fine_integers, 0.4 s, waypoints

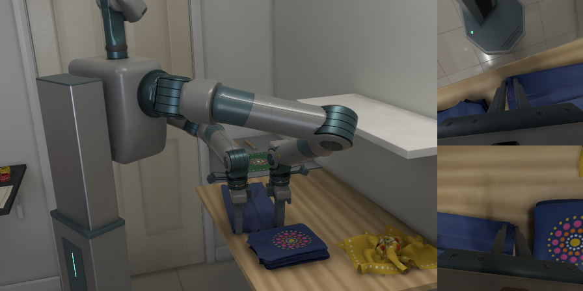R 415 -325 15, 7 8 -99, -64 -76 -11, 20. L 304 -236 15, 7 8 -99, 65 75 11, 20. Base. Camera -724 -1212 764, 67 68 -30, 70 -71 -5
41527,-32494,1477,-28508,10475,-595,2035,30430,-23552,1454,10752,29078,1582,2012,0,0,0

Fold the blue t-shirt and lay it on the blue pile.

41483,-32603,1265,-28510,10613,-557,1637,30414,-23573,1259,10756,29092,1585,1609,-16,11,1
